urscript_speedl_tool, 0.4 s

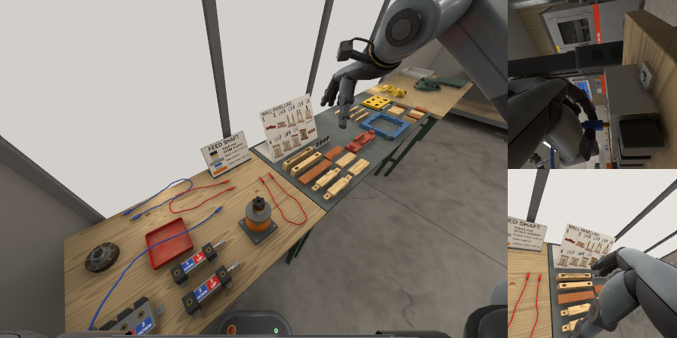R 213 212 421, 0 100 0, 0 0 100, 96, tips 17 -13 122, 29 106 123, 6 107 125, -18 107 121. L -396 628 -13, 74 43 51, -66 32 69, 0, tips 13 -33 108, 25 -55 110, 6 -45 63, -14 -43 56. Base. Camera 698, 0 71 70, 100 0 0

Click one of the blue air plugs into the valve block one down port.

speedl(in_tool([0.000, 0.000, 0.000, 0.00, 0.00, 0.00]), a=5) # right
rq_move(0) # right
set_thumb([0.000, 0.000, 0.000]) # right
set_index([0.000, 0.000, 0.000]) # right
set_middle([0.000, 0.000, 0.000]) # right
set_ring([0.000, 0.000, 0.000]) # right
speedl(in_tool([0.004, 0.003, 0.002, 0.00, 0.00, 0.00]), a=5) # left
rq_move(254) # left
set_thumb([0.000, 0.004, 0.002]) # left
set_index([0.000, 0.000, 0.000]) # left
set_middle([0.000, 0.000, 0.000]) # left
set_ring([0.000, 0.000, 0.000]) # left
set_base([0.000, 0.000, 0.000])
